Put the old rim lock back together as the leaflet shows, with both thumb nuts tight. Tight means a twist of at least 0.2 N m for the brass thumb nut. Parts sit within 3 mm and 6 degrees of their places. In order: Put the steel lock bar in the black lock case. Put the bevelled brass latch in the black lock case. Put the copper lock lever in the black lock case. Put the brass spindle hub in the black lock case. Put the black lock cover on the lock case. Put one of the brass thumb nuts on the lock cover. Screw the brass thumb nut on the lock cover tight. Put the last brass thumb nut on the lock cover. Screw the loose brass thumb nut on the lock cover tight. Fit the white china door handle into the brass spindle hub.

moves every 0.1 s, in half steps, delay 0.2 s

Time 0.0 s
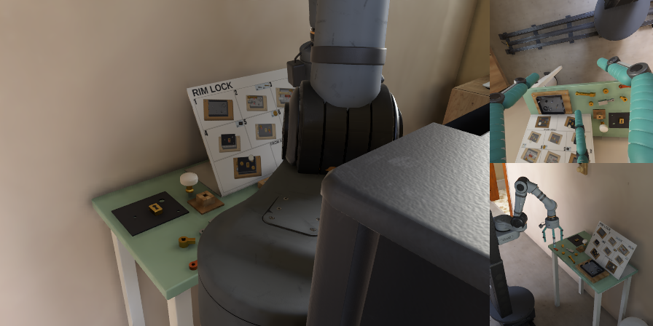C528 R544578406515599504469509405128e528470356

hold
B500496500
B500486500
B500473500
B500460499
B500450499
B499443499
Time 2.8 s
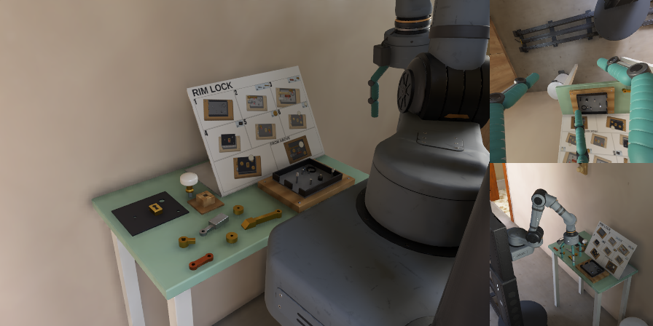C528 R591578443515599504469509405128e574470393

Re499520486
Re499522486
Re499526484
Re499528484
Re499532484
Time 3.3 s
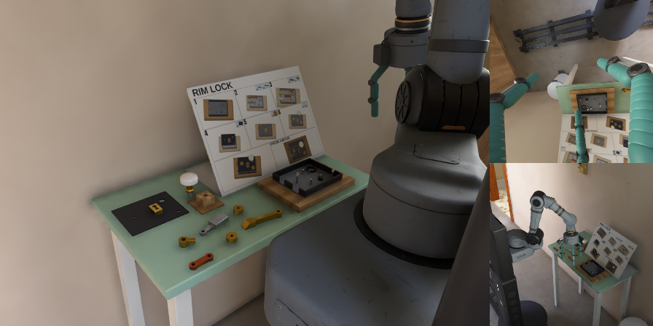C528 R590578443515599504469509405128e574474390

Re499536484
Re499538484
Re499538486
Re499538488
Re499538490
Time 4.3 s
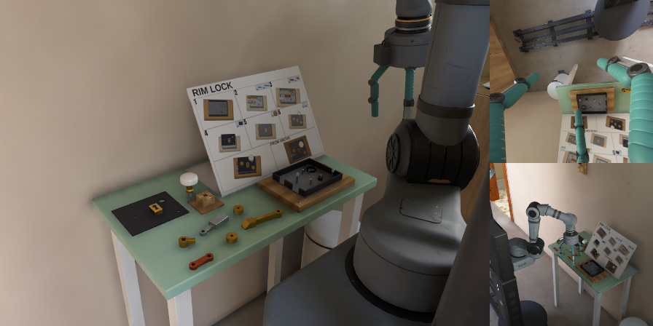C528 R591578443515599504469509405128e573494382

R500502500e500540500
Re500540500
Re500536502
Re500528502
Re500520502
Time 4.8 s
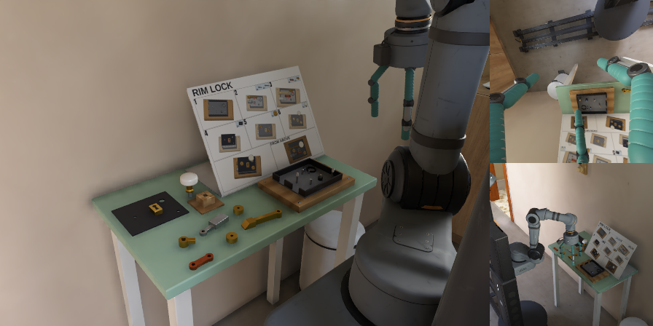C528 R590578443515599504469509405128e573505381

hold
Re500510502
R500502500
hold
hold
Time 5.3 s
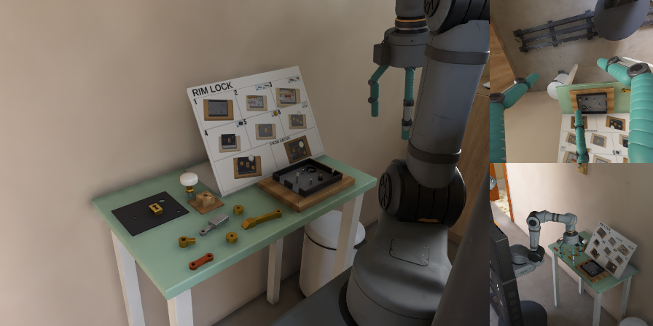C528 R591578443515599504469509405128e573510381

R484494497502494502460
R464486494502486506460
R435486490505478510460
R413492486507470512460
R399494482509464513460
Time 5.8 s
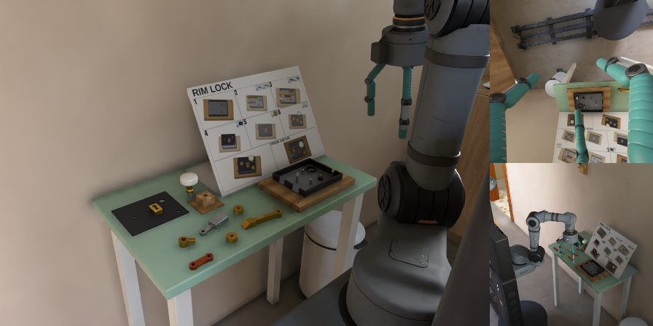C528 R587577442513599506473509404123e573511379

R395496481511462515460
R405498484511468513460
R419498487509472511460e520506475
R421500487509472511460e541504489
R411500484509468511500e544502499
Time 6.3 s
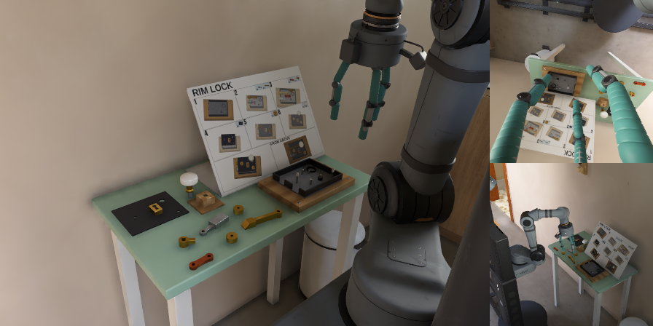C528 R561575438498599517503517402080e571512368

R397500483509464511500e534498508
R391502483509464509500e519496521
R389504483508462506500e504494532
R389506483506462504500e487494543
R389508485504462504500e473494546
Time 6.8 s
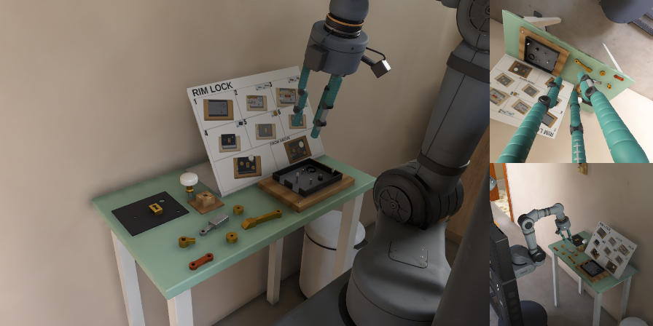C528 R534575434485596523532527409040e580512369

R389508485502462504500
R391510485504464504500
R393522487506464504500
R403538488504468504500
R428572491504476504500
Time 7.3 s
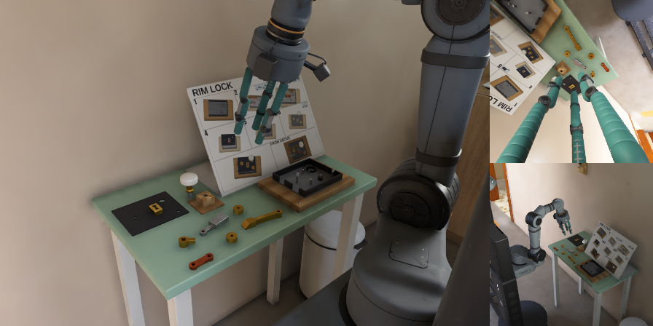C528 R504577429475595520561531427040e570511380

R456602495504484502500
R480616499
R492622501
R500622502500500502500
R502616502498500500500e456528529
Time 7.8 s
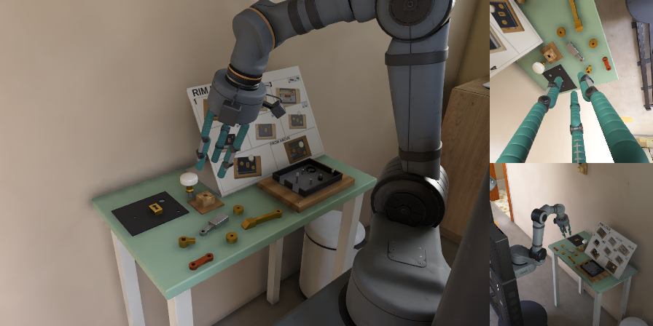C528 R487599427471594517574534442040e558512387

R498594506495500490500e442534534
R491568509489500481500
R485546511488500475500
R485530511486502473500
R487518509486502475500
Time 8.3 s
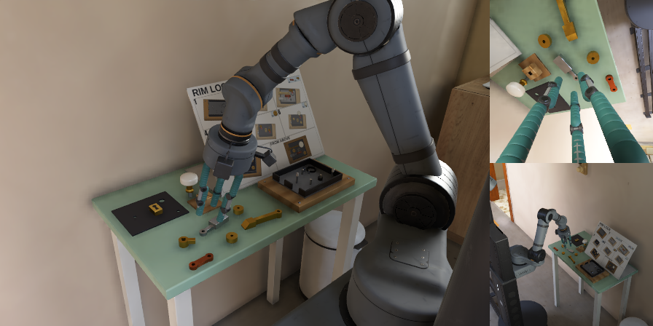C528 R485626427477597512576526441040e543519395

R488516507489500479500
R492512505493500486500
R496506502497500492500
hold
hold
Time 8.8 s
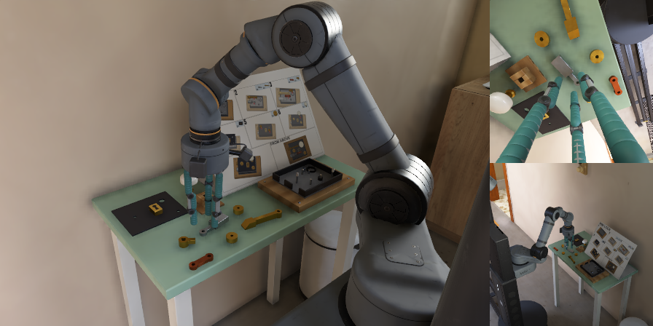C528 R482632429498600500579502439040e526526404

hold
hold
hold
R502514504500494498500
R501526508500490498500
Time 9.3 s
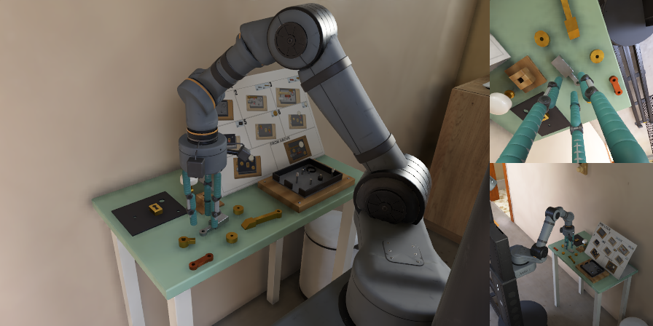C528 R481632429499600500579500439040e525526404

R500528506
R502522502
R500512500
hold
R498502500500500500474
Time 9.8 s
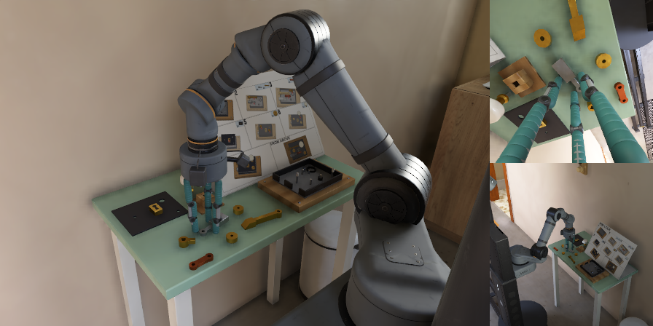C528 R482638431500600500582500442040e522529406

hold
R500502500
hold
hold
hold
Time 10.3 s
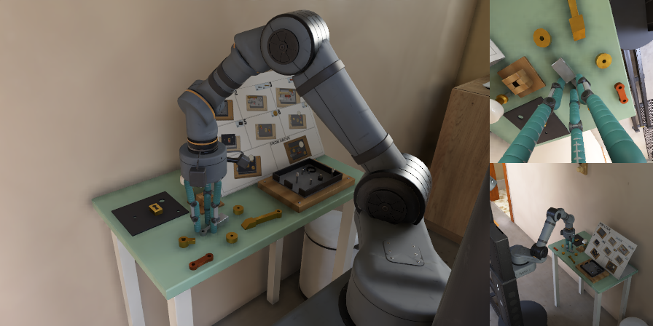C528 R482638430500600500582500442026e522529406

hold
hold
hold
hold
R500478500
R500454500
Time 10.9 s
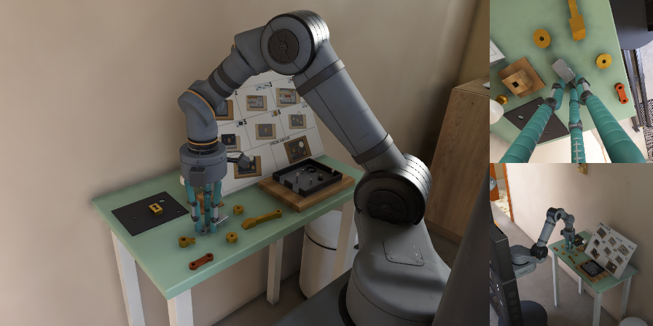C528 R482638430500600500582500442025e522529406

R506426502502508502500
R516410507504520504500
R531424516506544506500
R545454525509564511500
R552480529509574515500
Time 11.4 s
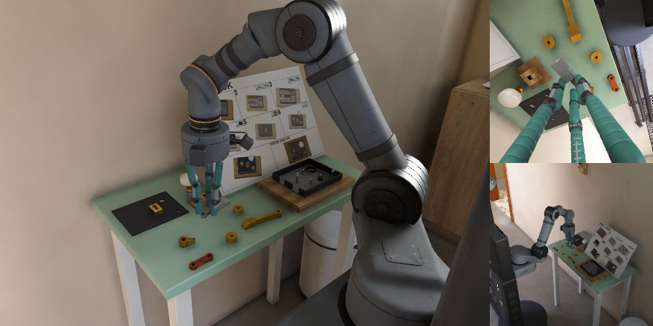C528 R483623431498600502577502436025e529523402

R554494528509576517500
R554498528507576518500
R554498530505578520500
R554498530502578524500
R554498530502576526500e561496480
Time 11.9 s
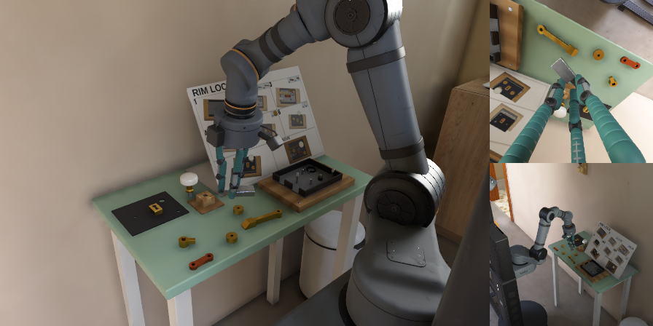C528 R497617439489598514519516403025e547516397

R556498530498578526500
R558498530494578528500
R556500532488580523500
R556500534481580519500
R556502534477580515500
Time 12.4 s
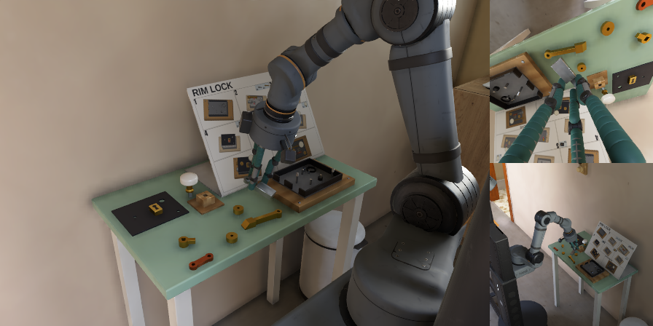C528 R512617447480594526444511418025e562515392

R556506534475578508500
R554506535474578504500
R552506535476578502500
R552506533478580501500
R554506533478580499500
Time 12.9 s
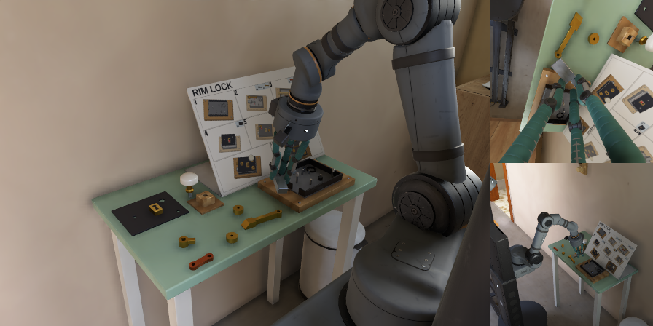C528 R528618456486597518402490480025e564516399

R554508533480580497500
R552512533482578493500
R540522527486562493500
R529532518492544494500
R515528509498524496500
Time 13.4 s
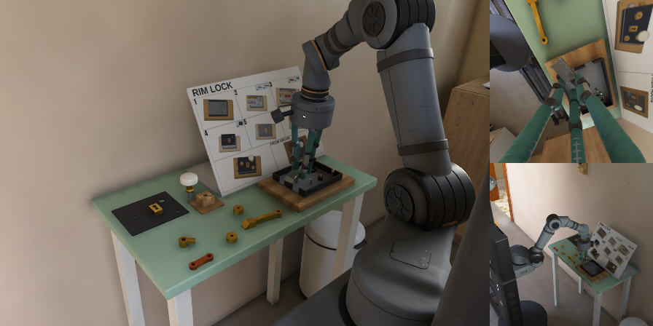C528 R543620465497600504417495555025e562521412

R506518502500508498500
R500510500
hold
hold
R500500500500500502500
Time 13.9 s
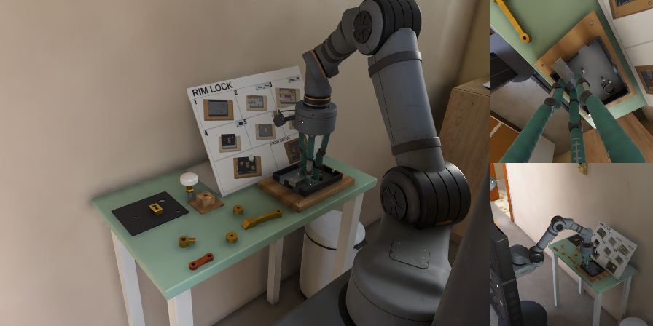C528 R547627468501600500431501572025e561524418

hold
hold
hold
hold
hold
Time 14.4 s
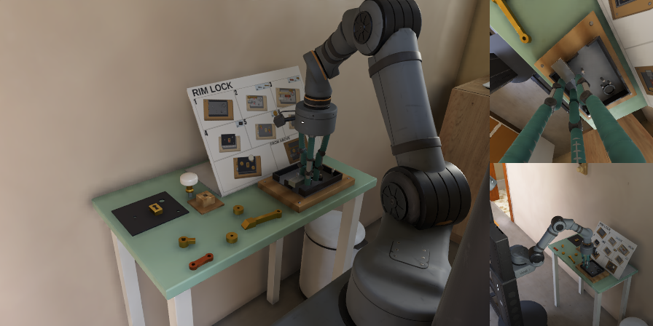C528 R547627468500600500431500572025e562524418

R500498498
hold
R498504500
R500508500
R500510500
R500508500
R500508500
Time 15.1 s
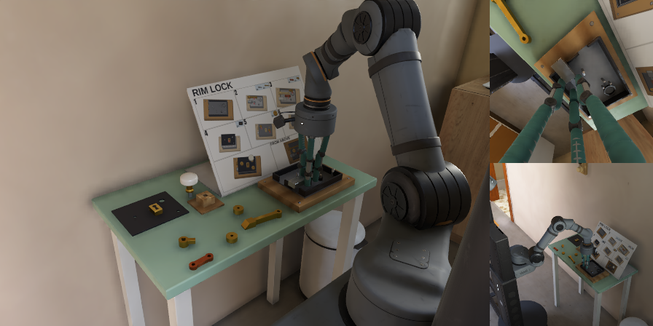C528 R547628468500600500431500572025e561525418

R500508500
R500508500
R500508500
R500510500
R500508500
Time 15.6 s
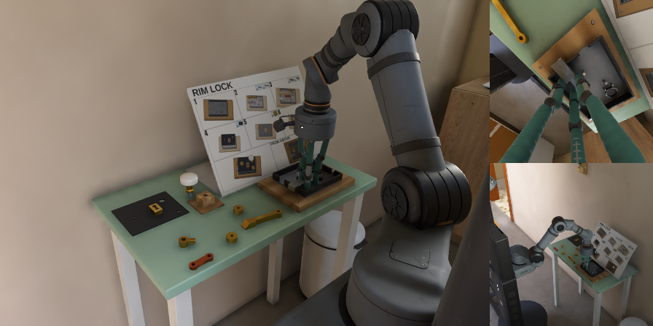C528 R547630468500600500431500572025e561526419

hold
hold
hold
R500500500500502500510
R500500500500502500507
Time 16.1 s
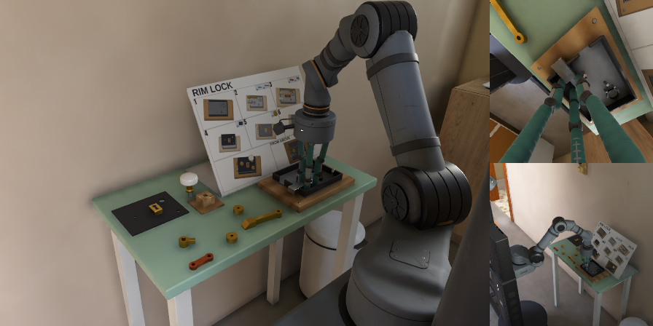C528 R547632468500600500431500572025e561526420

hold
hold
R498488500
R500468500
R498448494504496502503
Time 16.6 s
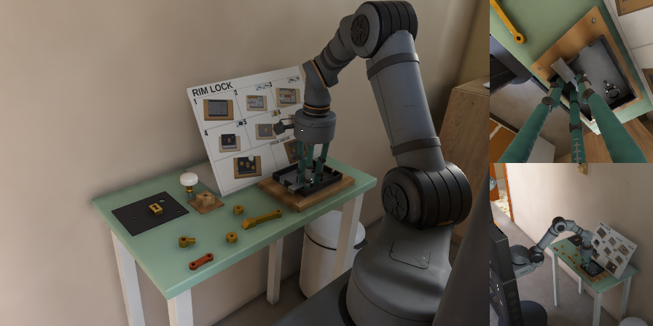C528 R547632468500600500431500573032e561526420

R499440480508490504500e524470445
R498450464514486505500e531468430
R497472456518482505500
R485492449518476507500
R473500446518468507500
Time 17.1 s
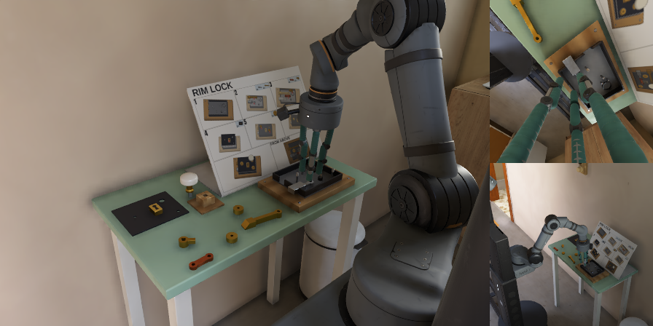C528 R546619462497600509426492566035e566520409

R458504441516460505500
R440508436514454505500
R426510437512450503500
R420512437512446501500
R425520447508452499500
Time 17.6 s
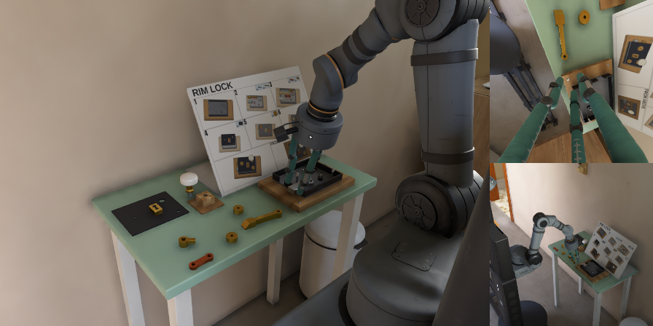C528 R535620446486597522408479533035e570513391

R440532464500464494500
R457538483489478489500
R474532502481492483500
R485526511477498481500
R489522513477500481500
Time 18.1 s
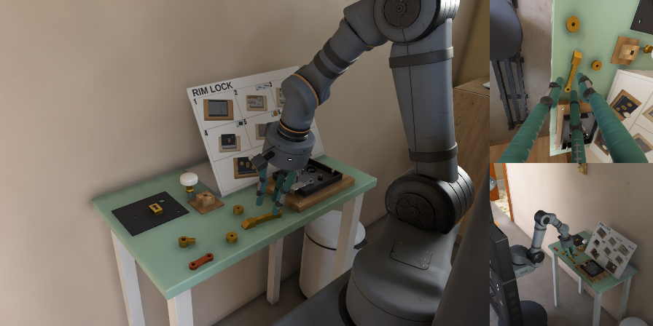C528 R519627436485598516401485501035e561514392

R491518509483500485500
R494512506491500489500
R498504504
R500502502500500498500
R500502500
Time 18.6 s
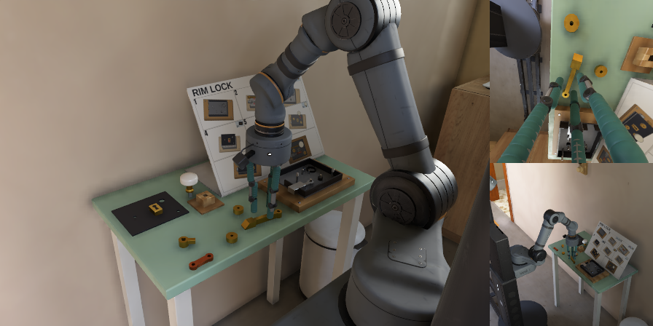C528 R516632439500600500400500501035e547520405

hold
hold
hold
R500512502
R502524504
R502526504
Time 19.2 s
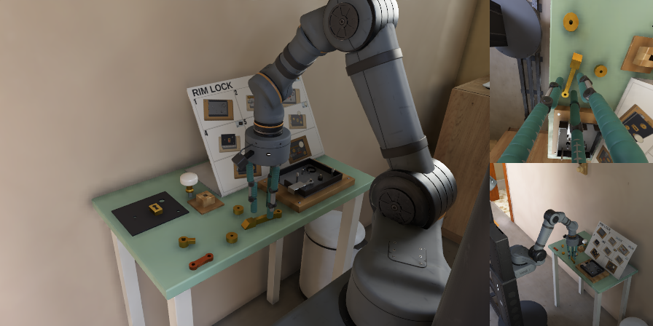C528 R516632439500600500400500501035e547520405

R500520502
R500510500
hold
R500500500
R500500500500500500474
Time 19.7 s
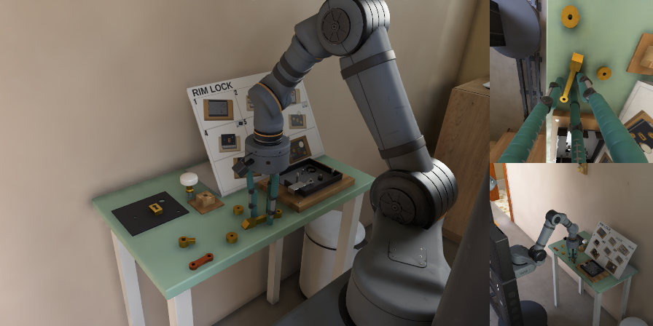C528 R516637440500600500400500501035e545522408

hold
hold
hold
hold
hold
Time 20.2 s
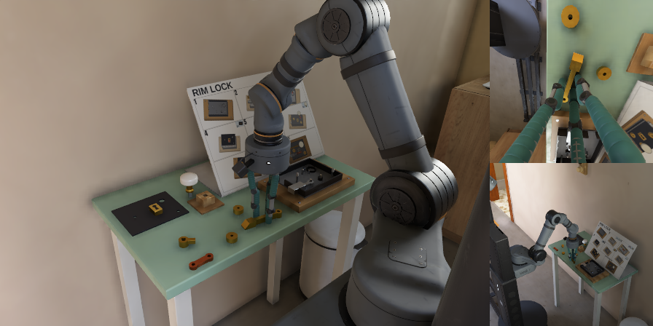C528 R516637440500600500400500501019e545522408

hold
hold
hold
hold
R500480500
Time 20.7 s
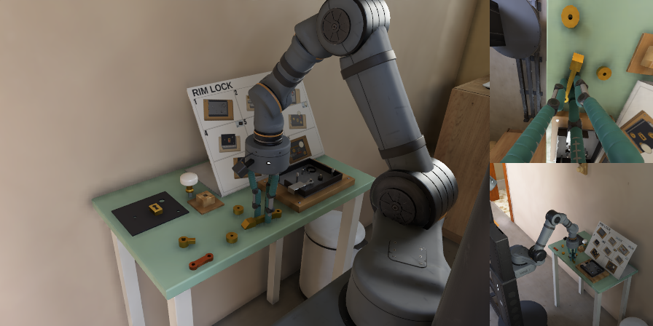C528 R516637440500600500400500501017e545522408

R500458502
R503432508502500502500
R511416519506498502500
R527420544514494507500
R540442569519492511500
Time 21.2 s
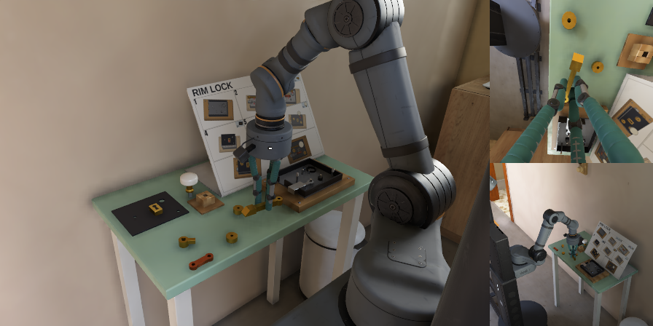C528 R517626441499600502400499501017e548519404

R550470589519490509500
R552492597514488505500
R546506593502490498500
R541510585493490492500
R535514574487490489500
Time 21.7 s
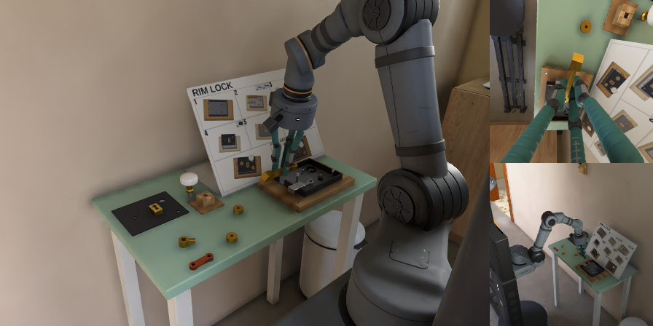C528 R529616462491599514401492491017e559517403

R530520566485492489500
R523530550489496491500
R514536531492498494500e491540546
R507526514
R502514504
